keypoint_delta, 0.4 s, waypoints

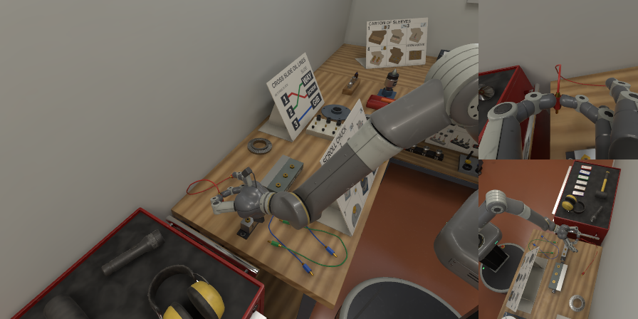R -86 633 552, -77 39 51, 61 22 76, 5, tips 0 -16 158, 30 95 176, 0 12 161, -30 95 176. Camera 783, -3 66 75, 100 4 0

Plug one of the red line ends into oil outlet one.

R529545458548453580550447564t500521486i500499501m500465471r500499501
